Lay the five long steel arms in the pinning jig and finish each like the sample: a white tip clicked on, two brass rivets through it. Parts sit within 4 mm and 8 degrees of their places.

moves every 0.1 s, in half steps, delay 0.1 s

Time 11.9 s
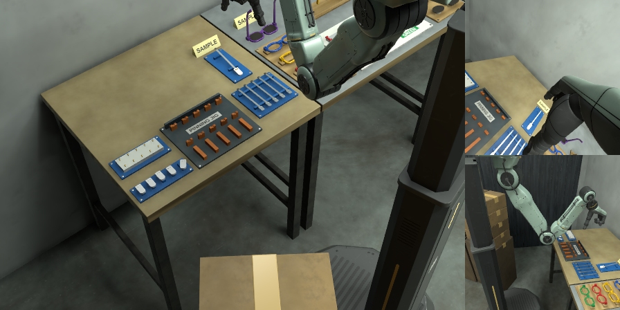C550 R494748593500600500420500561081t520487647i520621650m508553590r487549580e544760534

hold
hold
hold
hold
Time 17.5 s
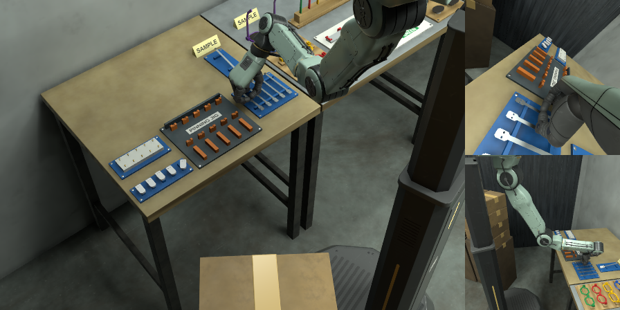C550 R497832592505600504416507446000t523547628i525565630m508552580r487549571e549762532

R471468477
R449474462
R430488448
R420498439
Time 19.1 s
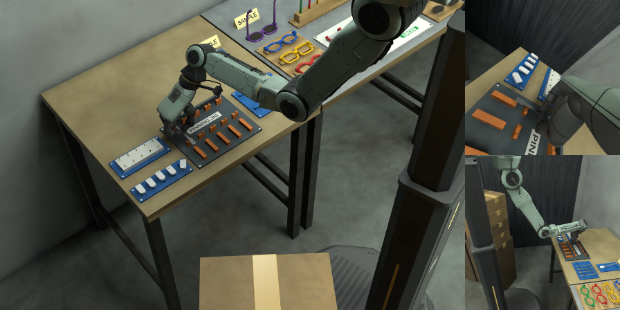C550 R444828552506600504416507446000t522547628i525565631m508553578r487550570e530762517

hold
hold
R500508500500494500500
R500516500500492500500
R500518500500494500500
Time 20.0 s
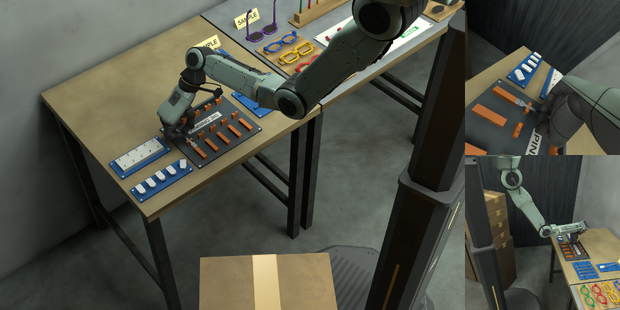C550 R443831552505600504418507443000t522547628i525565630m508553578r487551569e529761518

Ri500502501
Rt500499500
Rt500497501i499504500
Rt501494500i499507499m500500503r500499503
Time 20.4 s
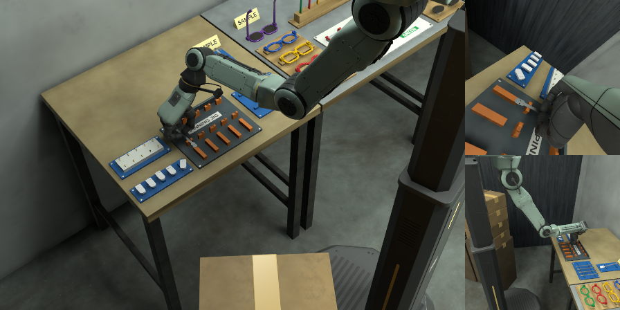C550 R443831552505600504418507443000t522545628i525566631m508553579r487550570e529761518

Rt501494501m500500506r500499506
Rt500497501i500503500m500500507r500499507
Rm500500507r500500505
Rt500501500i500499500r500500503
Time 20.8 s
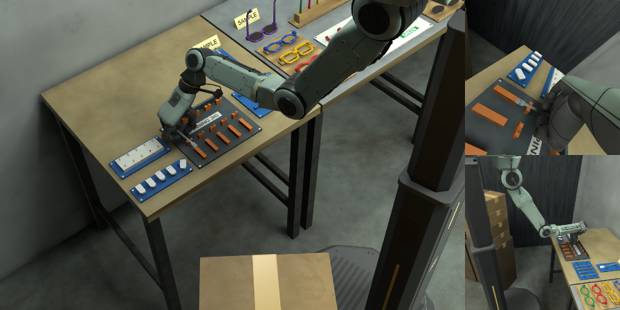C550 R443832552505600504418507443004t523539629i524573630m508552584r487549576e529761518

Rr500500502
Rm500500501
hold
R502496500
R502486500
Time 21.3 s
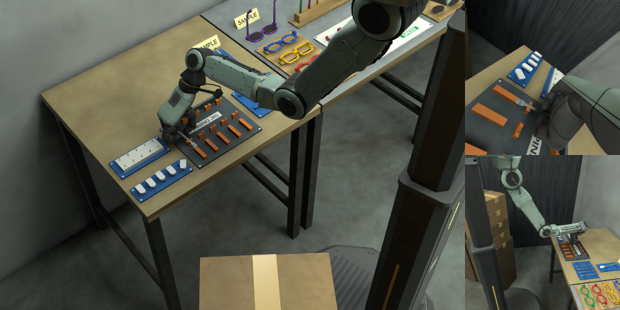C550 R443832552505600504418507443003t523540629i524573630m508552589r487549579e529761518

R504476502
R520474515
R537478527
R557488544498502500500
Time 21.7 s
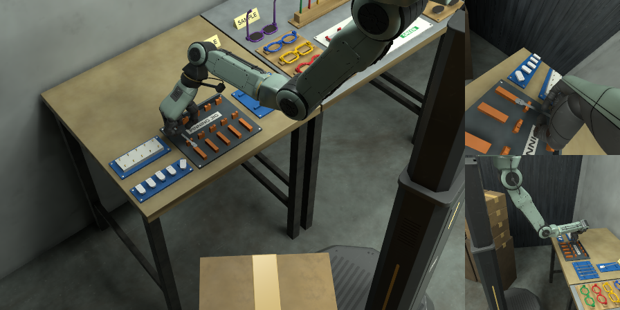C550 R446827554505600505418507443003t523540629i524573630m508552589r487549579e530762518

R572496556
R580500561500502498500
R582502559
R582502561500502498500
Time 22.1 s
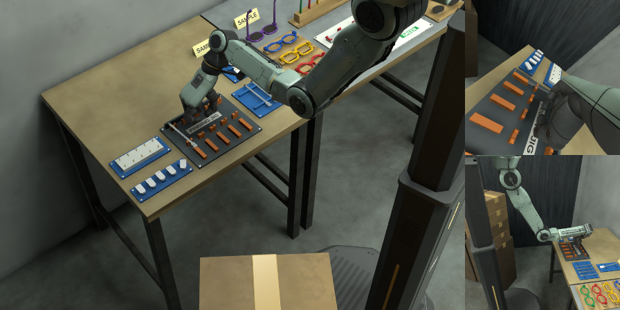C550 R462826566505600504417506444003t523540629i524573630m508552589r487549579e537764521

R580500561
R580500561
R580500563500502498500
R580500563
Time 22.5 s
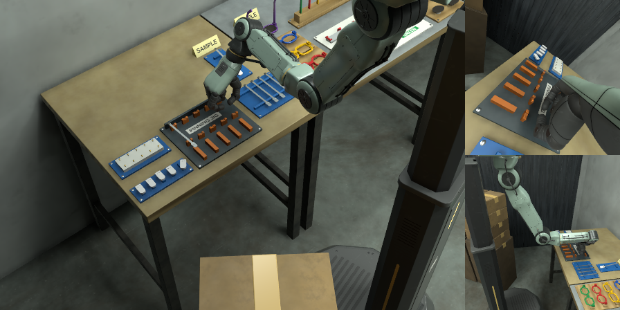C550 R478826578505600503417506445003t523540629i524573630m508552589r487549579e544764525

R580500561
R576502557502502498500
R568504552
R549510536
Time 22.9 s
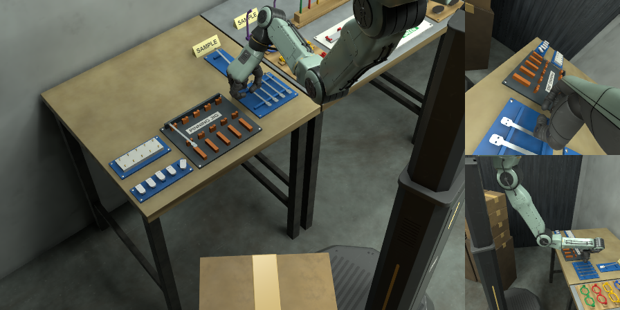C550 R497826593505600504416506446003t523540629i524573630m508552589r487549579e549762531

R525514519
R508510506
R502502502500500500500
hold
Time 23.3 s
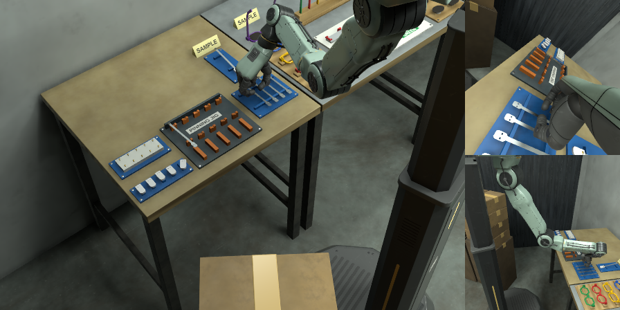C550 R503828597506600504416507446003t523540629i524572630m508552589r487549579e551761535

hold
R498510500
R498522500
R500524500
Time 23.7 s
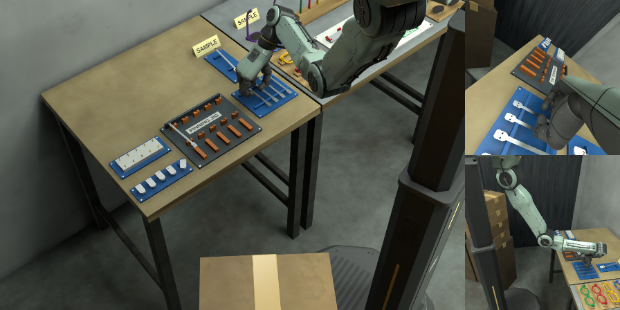C550 R503830597505600504416507446003t523540629i524572630m508552589r487549579e551761535

R500520498
R500512498
R500504500
hold
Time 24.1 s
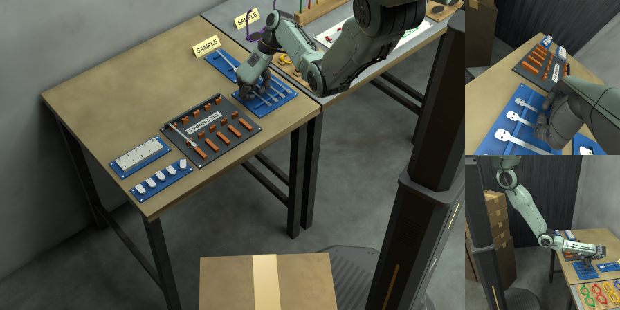C550 R503833597506600504416507446003t523540629i524572630m508552589r487549579e551761536

Rt500501500i500499500
Rt499504500i500495500
hold
Rt500504500i501495500
Rt500503500i500495500
Rt500503500i500495500
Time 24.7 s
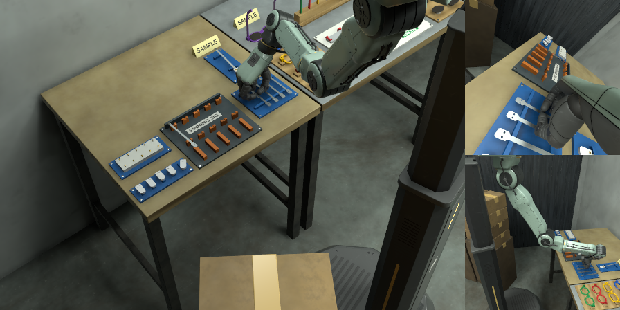C550 R503834597505600504416507446000t522544629i525568631m508552589r487549579e551761536

Rt500499500i500500499
Rt501501498i501499498m500500499r500500499
Rt501503498i501498498m500500496r500500496
hold
Rm500500496r500500496
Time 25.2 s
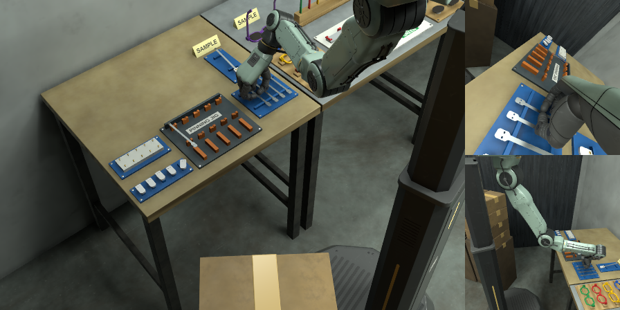C550 R503834597506600504416507446000t522545628i525566630m508552588r487549578e551761536

Rm500500496r500500497
Ri500497499m500500496r500500497
R500498500m500500496r500501497
R500488500m500500497r500501497
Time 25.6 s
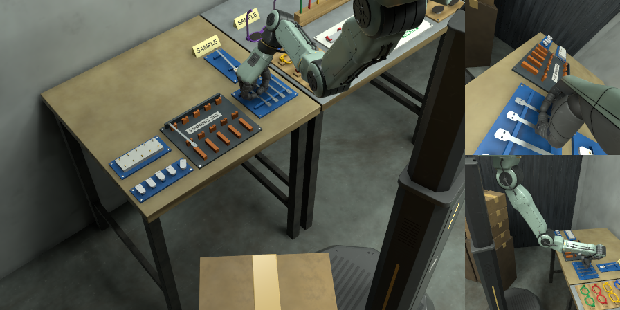C550 R503833597505600504416507446000t522546628i525565630m508552582r487549573e551761536

R496476496t500502499m500501497
R482466487t500503499r500501498
R465468475
R443480458
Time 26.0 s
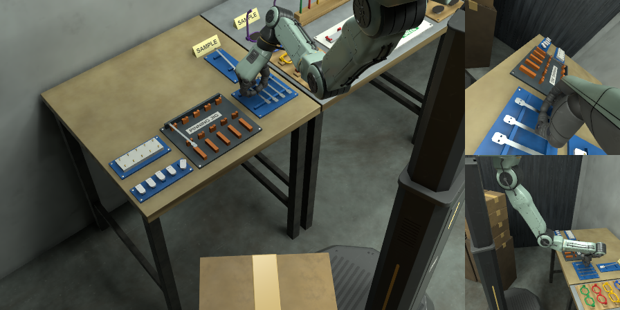C550 R501829595505600504416507446000t522546628i525564630m508553578r487550570e551761534

R428494446
R420500441498500502500
R418500441
R420500439
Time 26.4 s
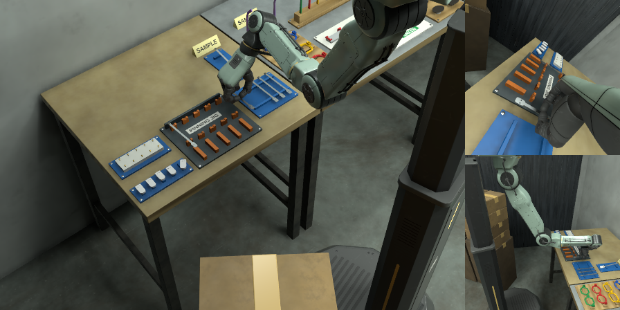C550 R486826585505600504416506446000t522547628i525564630m508553578r487551569e546763528

R420500439
R420500441
R420500441500500504500
R424500443
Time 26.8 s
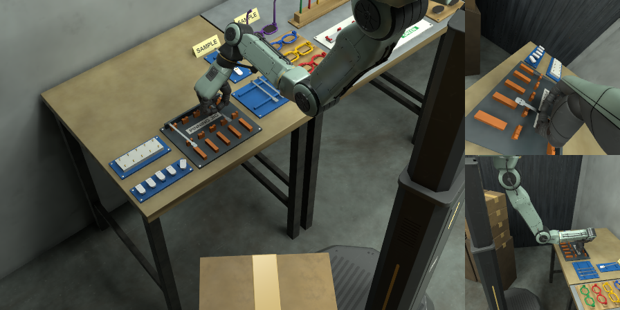C550 R469826571505600503416506446000t522547628i525564630m508553578r487551569e541764522

R432502450
R449506464498500502500
R471508479
R488506492
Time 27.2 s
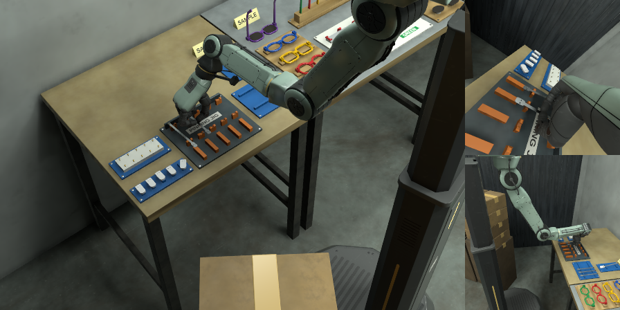C550 R455827561504600503416505446000t522547628i525564630m508553578r487551569e535763519

hold
hold
hold
hold
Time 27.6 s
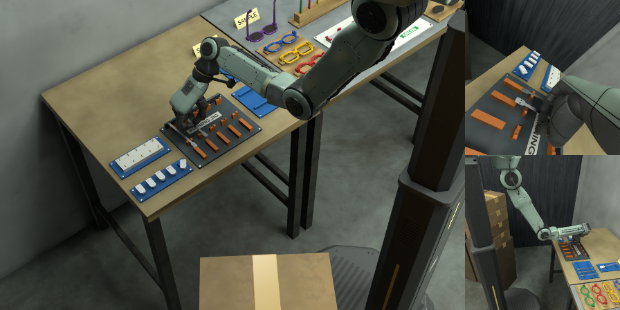C550 R452828559504600502416505446000t522547628i525564630m508553578r487551569e535763519

R500508500
R500516500
R500518500
R500516500t500502499i500498499
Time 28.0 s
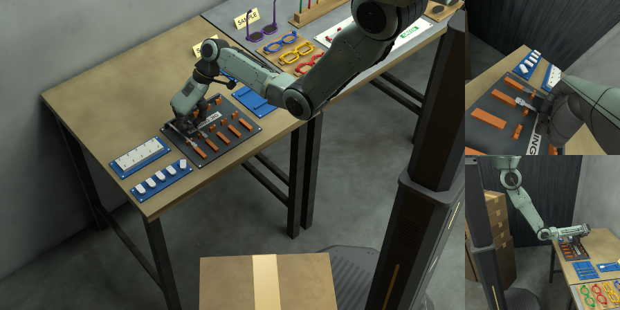C550 R452830559504600502416504446000t522547628i525564630m508553578r487551569e535763519

R500510500t500501500i500499500
Rt500500499i500501501
R500504500500498500500t500499500
Ri500502500
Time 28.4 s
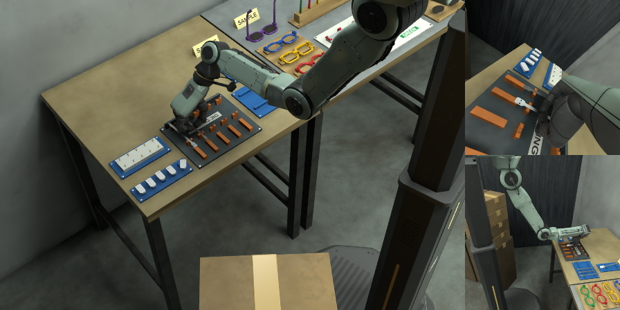C550 R452831559504600502416504446000t522546628i525564630m508553578r487551569e534763520

Rt500498501
Rt500496501i499504500
Rt500494500i499504500
hold
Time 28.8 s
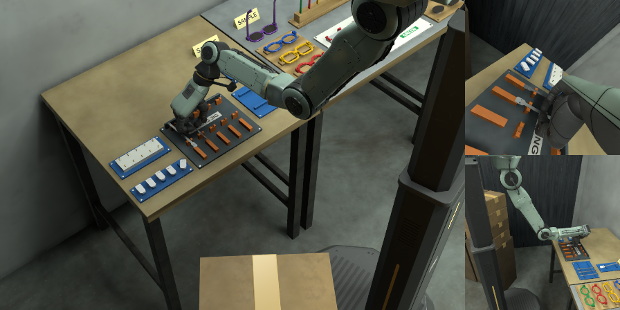C550 R452832559504600502416504445000t522544628i525567630m508553578r487551569e534763520

Rt500498500i499503500m500499505r500499504
Rm500500507r500499506
Rt500501501m500500507r500498508
Ri500501501m500500506r500499506
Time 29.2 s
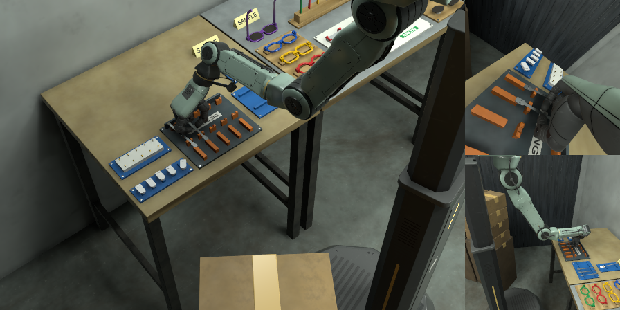C550 R452832559504600502416504445003t522540628i524571630m508552582r487550573e534763520

hold
Rr500500502
R500498500m500500502
R502488500
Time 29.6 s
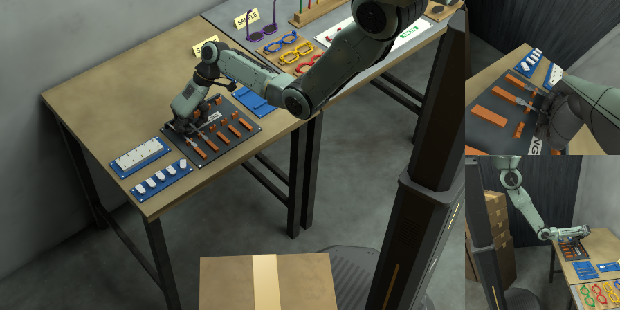C550 R452832559504600502416504445002t522541629i524572631m508552588r487548579e534763520

R504476502
R516472513
R533476525
R555488540
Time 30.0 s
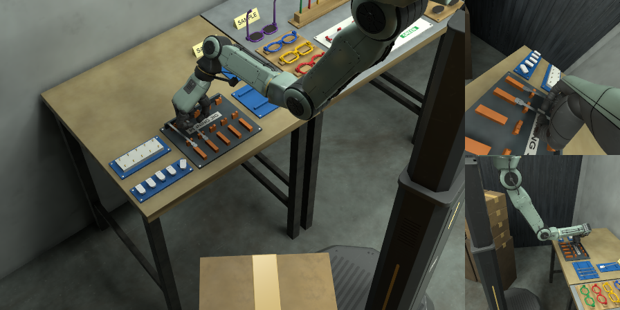C550 R455827561503600502416504445002t522541629i524572631m508552589r487548579e535763520

R568496552
R576500557500502498500
R576500559
R578500559502500498500
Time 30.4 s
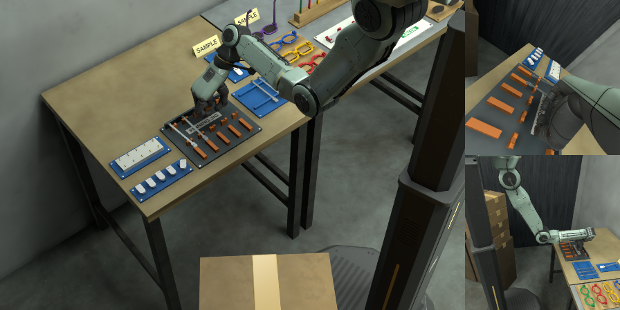C550 R470826573504600502416504446002t522541629i524572631m508552589r487548579e541764522

R578500559
R578500557
R576500559500500496500
R576500559
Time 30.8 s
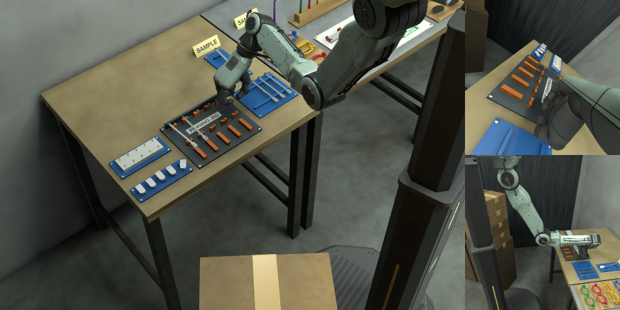C550 R487826585504600503416505446002t522541629i524572631m508552589r487548579e547764527

R576500557
R572502554502500498500
R564504548
R545508534
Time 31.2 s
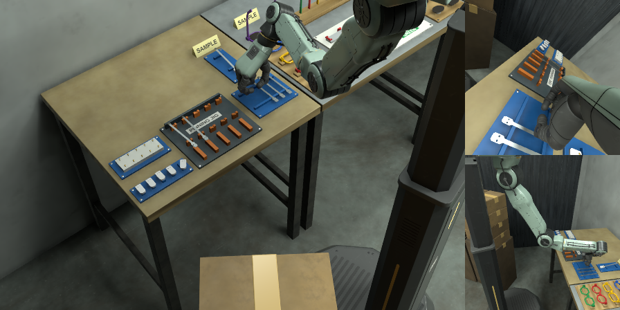C550 R504826598505600503416506446002t522541629i524572631m508552589r487548579e551761535

R525514519
hold
hold
hold
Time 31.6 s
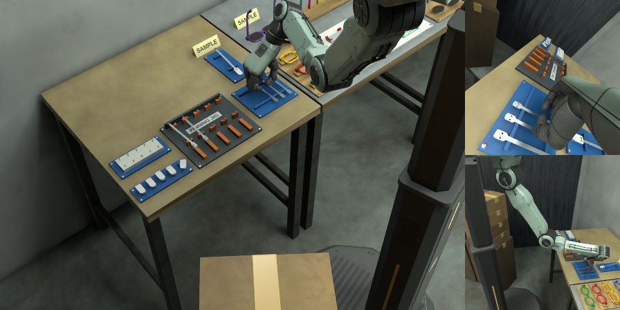C550 R509828601505600503416506446003t522541629i524572631m508552589r487548579e553759539

R500500500
R500502500
R500512500
R500522500
R500524500
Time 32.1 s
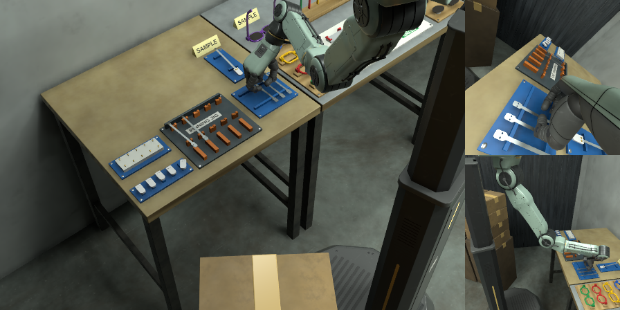C550 R509829601505600504416506446003t522541629i524572631m508552589r487548579e553759539

R500520500
R500512500
hold
hold
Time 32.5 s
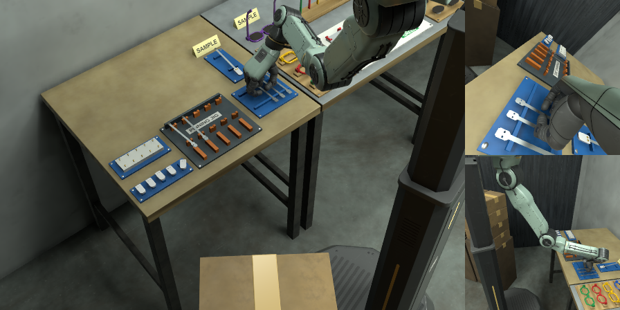C550 R509834602505600504416506446002t522541629i524572631m508552589r487548579e552759540

Rt500501500i500498500
Rt500505500i500495500
Ri500495500
Rt500504500i501495500
Rt500503500i501495500
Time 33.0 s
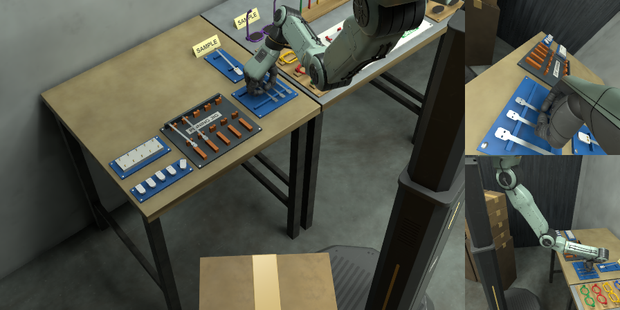C550 R509834602505600504416507446000t522545629i524568631m508552589r487548579e552759539

Rt500499500i500499499
Rt501502498i501497497m500500497r500500498
Rm500499496r500500496
Rt501504498
